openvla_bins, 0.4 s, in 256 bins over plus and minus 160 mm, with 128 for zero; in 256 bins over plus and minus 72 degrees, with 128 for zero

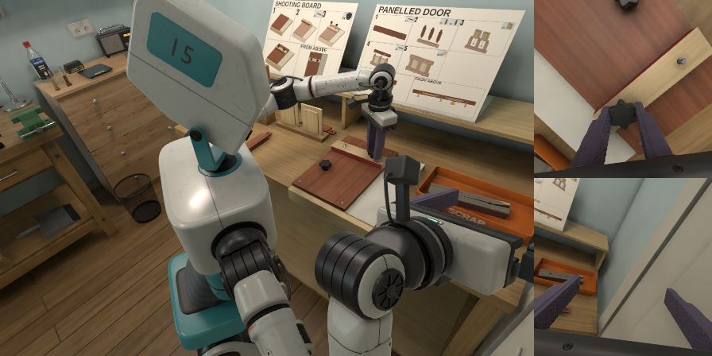R 308 44 388, 87 -16 46, 48 21 -85, 128. L 358 -87 1001, 14 75 65, -23 -61 76, 35. Base. Camera 1562, -13 -75 -65

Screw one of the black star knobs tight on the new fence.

128 128 128 128 128 128 255 128 128 128 129 132 131 98 128 128 128
